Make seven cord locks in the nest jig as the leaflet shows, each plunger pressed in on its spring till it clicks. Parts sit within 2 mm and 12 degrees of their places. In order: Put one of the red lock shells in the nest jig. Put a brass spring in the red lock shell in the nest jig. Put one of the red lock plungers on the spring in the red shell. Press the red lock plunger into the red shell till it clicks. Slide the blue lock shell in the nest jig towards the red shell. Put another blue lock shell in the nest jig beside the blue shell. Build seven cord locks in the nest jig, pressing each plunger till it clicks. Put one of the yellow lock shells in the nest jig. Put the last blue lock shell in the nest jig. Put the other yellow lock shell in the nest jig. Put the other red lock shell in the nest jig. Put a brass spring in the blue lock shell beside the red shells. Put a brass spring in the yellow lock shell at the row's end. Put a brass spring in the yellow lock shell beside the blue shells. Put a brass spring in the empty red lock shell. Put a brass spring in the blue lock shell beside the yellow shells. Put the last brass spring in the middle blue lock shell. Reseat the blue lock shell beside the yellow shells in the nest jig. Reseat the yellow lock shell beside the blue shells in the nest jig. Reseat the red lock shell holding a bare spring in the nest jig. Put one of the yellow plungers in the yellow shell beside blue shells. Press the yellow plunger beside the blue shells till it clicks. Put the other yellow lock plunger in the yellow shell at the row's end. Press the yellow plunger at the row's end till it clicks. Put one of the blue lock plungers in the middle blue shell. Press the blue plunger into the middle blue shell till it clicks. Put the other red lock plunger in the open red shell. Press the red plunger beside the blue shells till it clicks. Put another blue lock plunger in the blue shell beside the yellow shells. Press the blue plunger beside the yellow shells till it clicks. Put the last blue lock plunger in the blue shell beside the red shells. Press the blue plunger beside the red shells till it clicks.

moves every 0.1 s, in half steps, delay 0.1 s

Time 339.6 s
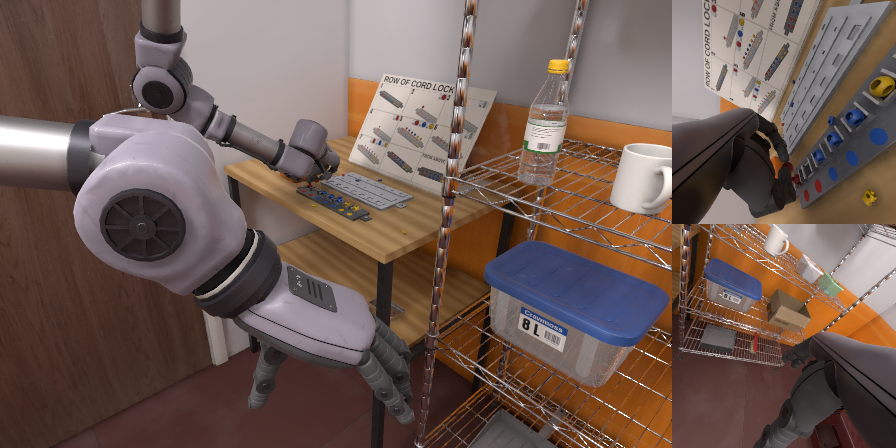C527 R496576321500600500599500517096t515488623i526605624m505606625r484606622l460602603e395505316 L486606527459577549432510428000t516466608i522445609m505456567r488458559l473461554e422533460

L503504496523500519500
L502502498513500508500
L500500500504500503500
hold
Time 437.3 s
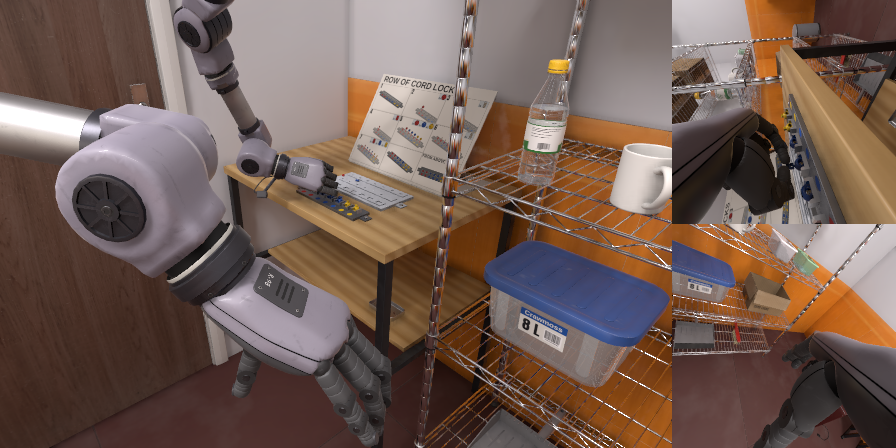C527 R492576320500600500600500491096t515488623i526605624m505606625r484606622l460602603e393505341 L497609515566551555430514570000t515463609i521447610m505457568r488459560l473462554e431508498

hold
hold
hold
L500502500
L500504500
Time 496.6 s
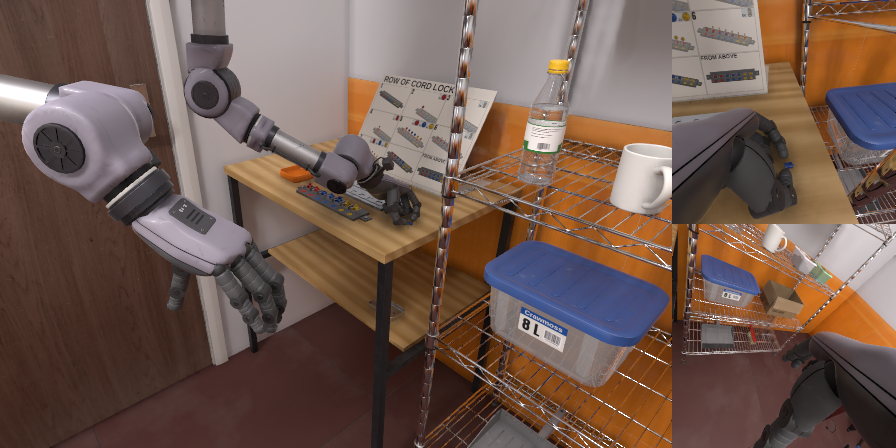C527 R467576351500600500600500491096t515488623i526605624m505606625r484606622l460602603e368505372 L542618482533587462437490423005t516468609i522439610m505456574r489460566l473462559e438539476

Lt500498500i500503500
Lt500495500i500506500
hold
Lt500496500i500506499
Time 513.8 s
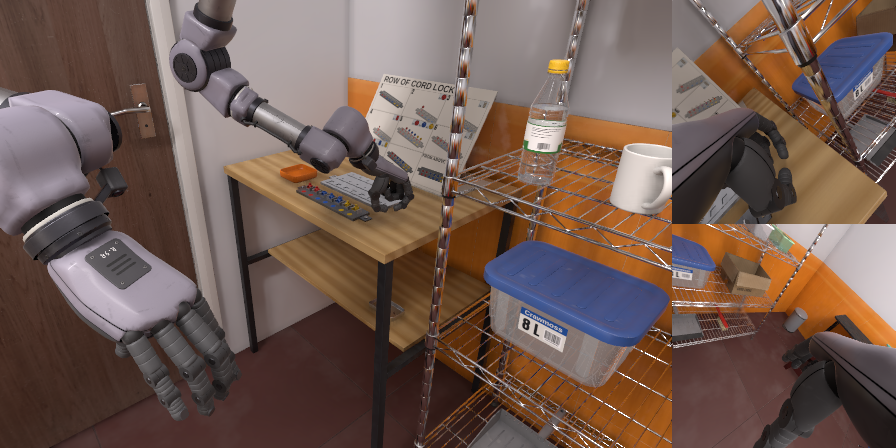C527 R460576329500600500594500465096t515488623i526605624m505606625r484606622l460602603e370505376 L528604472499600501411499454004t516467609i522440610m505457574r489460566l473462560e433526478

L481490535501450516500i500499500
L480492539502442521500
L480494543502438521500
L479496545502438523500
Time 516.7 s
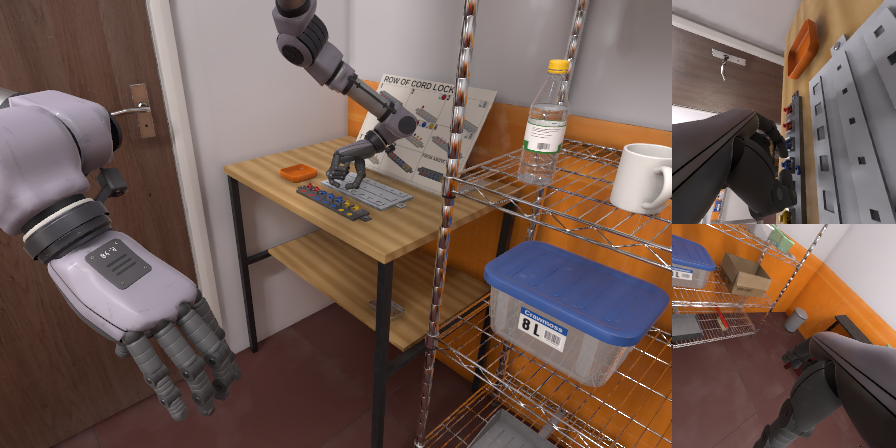C527 R460576329500600500594500465096t515488623i526605624m505606625r484606622l460602603e370505375 L502609518475582448595511472006t516468609i522439610m505457574r489460566l473462560e481517512

L493520495482482507500
L496520497484484507500
L498516500489490504500
L500512498
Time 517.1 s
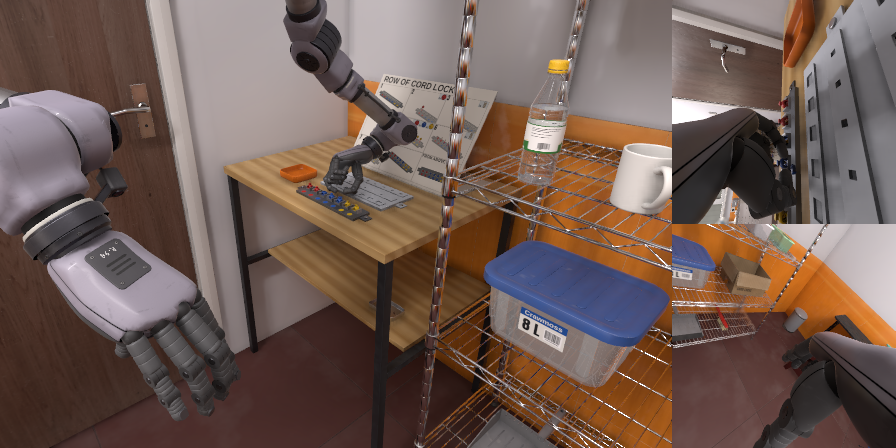C527 R460576329500600500594500465096t515488623i526605624m505606625r484606622l460602603e370505376 L501613517478574437597513482006t516468609i522439610m505457574r489460566l473462560e491521505

L498508500
L500506500
L500504500
hold
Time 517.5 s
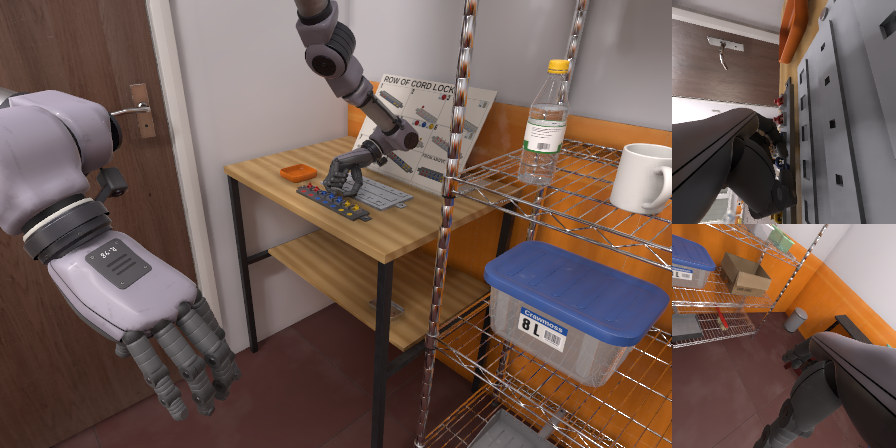C527 R460576329500600500594500465096t515488623i526605624m505606625r484606622l460602603e370505376 L501615517479573435598513483006t516468609i522439610m505457574r489460566l473462560e497522501

hold
Lt500498500i500502500
Lt500494500i500505500
hold
Li500505501
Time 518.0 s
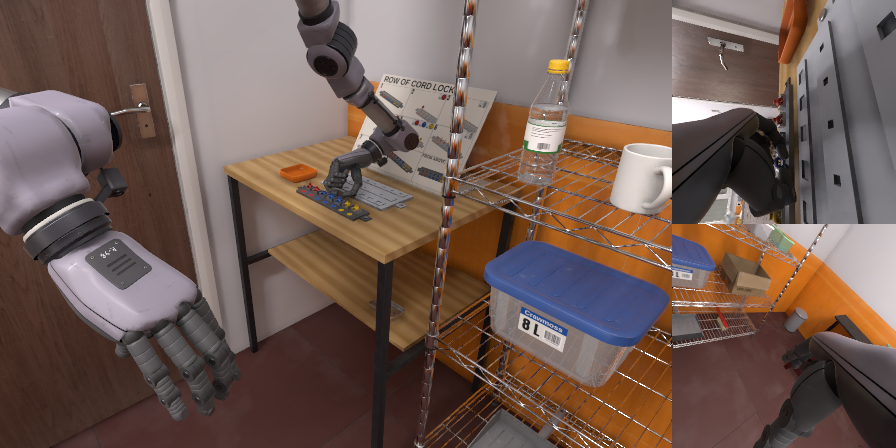C527 R460576329500600500594500465096t515488623i526605624m505606625r484606622l460602603e370505375 L501615517479573435598513483001t516465609i522442609m505457574r489460566l473462560e498522501

Lt500497500i500504501
Li500504501
Lt500497500i500505500
Lt500496500
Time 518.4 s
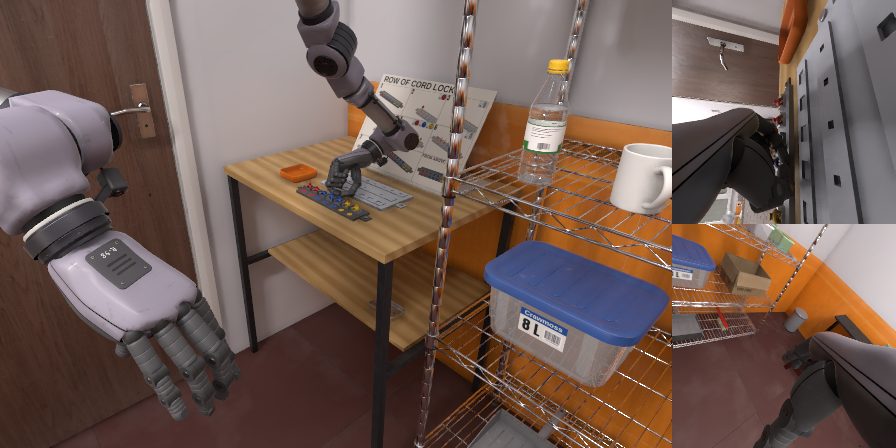C527 R460576329500600500594500465096t515488623i526605624m505606625r484606622l460602603e370505375 L501615517479573435598513483000t516461609i521447610m505457574r489460566l473462560e497522501

Lt500500499i500501500
Lt501497498i500503498m500500499r500500499l500500499
Lt501496498i500504498m500500497r500500497l500500497
hold
Lt500497499i500502499m500500497r500500497
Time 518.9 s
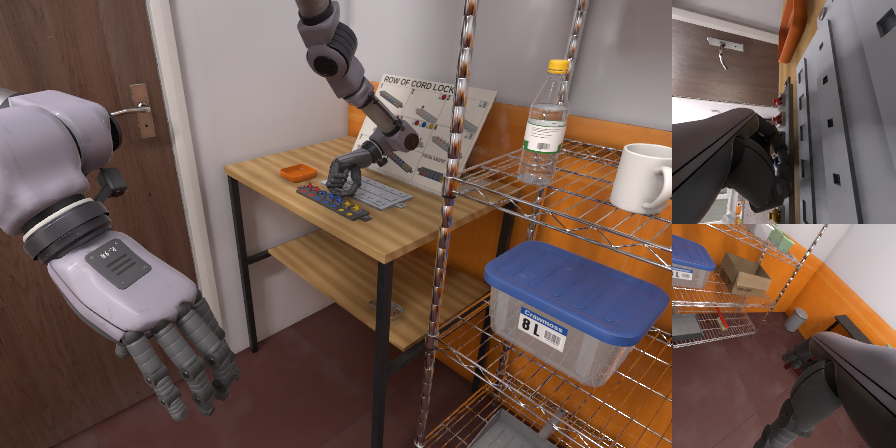C527 R460576329500600500594500465096t515488623i526605624m505606625r484606622l460602603e370505375 L501615517479573435598513483000t516460608i521450609m505456571r489460563l473462557e498522501

Lm500500497r500499497l500500498
Lr500499498
Lt501500499i500499499m500500499r500500501l500500499
Lt500505500i500493500m500500503r500501503l500500502
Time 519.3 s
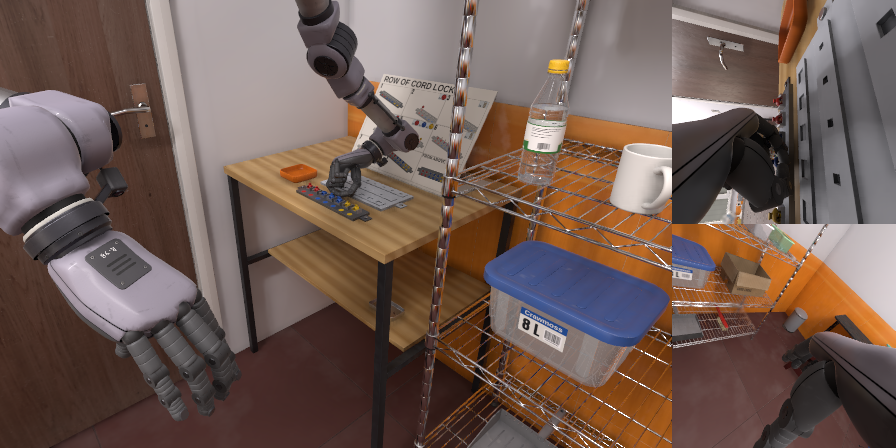C527 R460576329500600500594500465096t515488623i526605624m505606625r484606622l460602603e370505375 L501615517479573435598513483000t515460608i521450609m505456569r489459561l473462555e498522501

Lt500508500i501490500m500500505r500501505l500500504
Li501491501m500500505
Li500493501
hold
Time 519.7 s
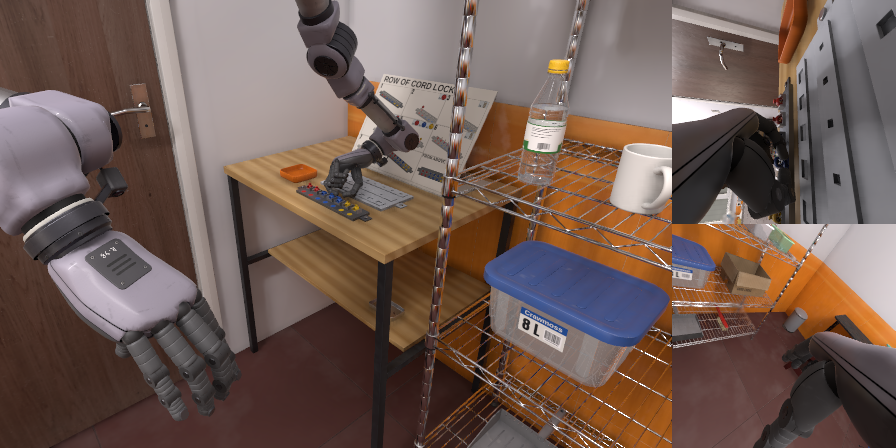C527 R460576329500600500594500465096t515488623i526605624m505606625r484606622l460602603e370505375 L501615517479573435598513483003t515467608i522441609m505457574r489460566l473462559e498522501

Li500497501
hold
L500498500
L500492500
L500482500
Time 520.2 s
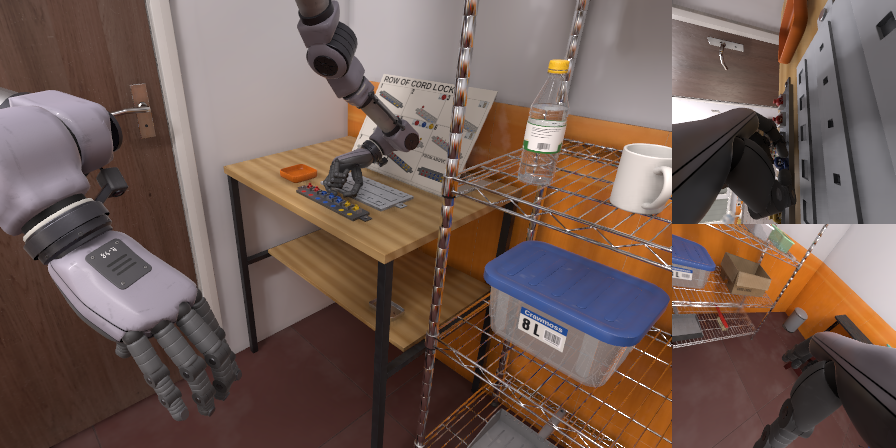C527 R460576329500600500594500465096t515488623i526605624m505606625r484606622l460602603e370505375 L501615517479573435598513483006t515468608i522438610m505456574r489460566l473462559e497522501

L500474500i500502500
L500474502
L500480500
hold
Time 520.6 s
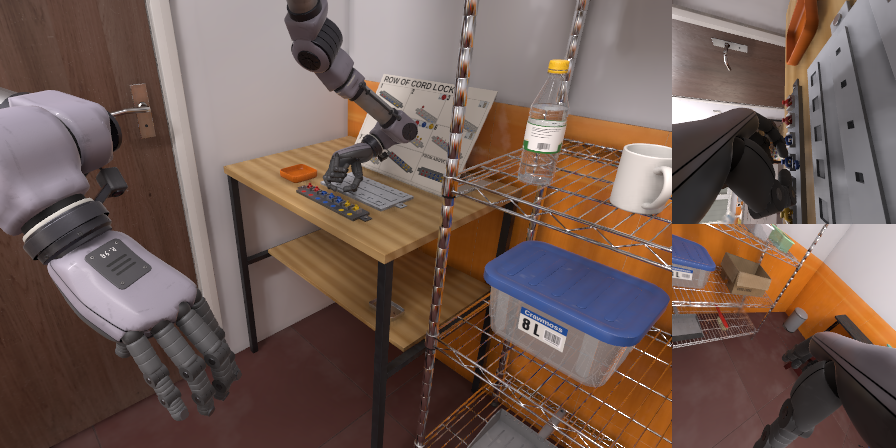C527 R460576329500600500594500465096t515488623i526605624m505606625r484606622l460602603e370505375 L501610517479573435598513482005t515468608i522439610m505456574r489460566l473462559e489520508

hold
hold
L498488500500502498500
L497478495503506496500
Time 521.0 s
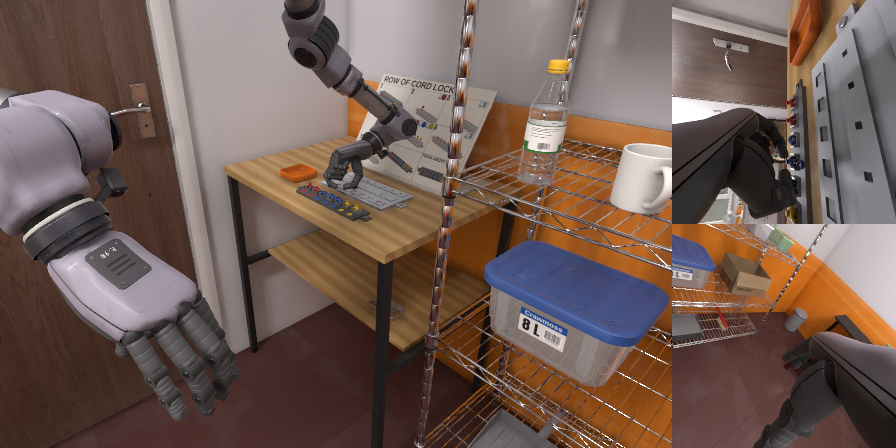C527 R460576329500600500594500465096t515488623i526605624m505606625r484606622l460602603e370505375 L501609517479573435598513483005t515468608i522439610m505456574r489460566l473462559e487519510

L493470493508514489500
L493468482511520484500
L486466475517528477500
L484466466520536471500
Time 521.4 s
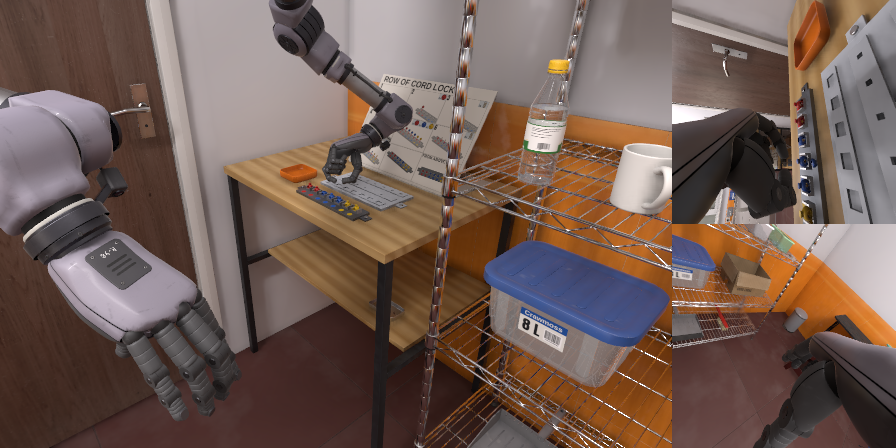C527 R460576329500600500594500465096t515488623i526605624m505606625r484606622l460602603e370505375 L500604515478578441596507474005t515468608i522439610m505456574r489460566l473462559e477511519

L481468462520540467500
L481474458521542465500
L481478460521542465500
L481482460520540467500
